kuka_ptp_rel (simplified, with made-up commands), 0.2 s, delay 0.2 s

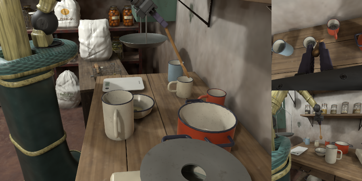R joints 41 25 -43 115 -91 -39 75, 286 -507 363, 53 -48 -70, -68 -74 0, 12. Torso joints 767. Camera -470 -1008 508, 68 59 -44, 65 -76 -2

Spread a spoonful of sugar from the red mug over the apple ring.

PTP_REL {A1 -4.04, A2 5.37, A3 -2.14, A4 0.09, A5 19.97, A6 1.28, A7 -8.24}
GRIP(2.3)
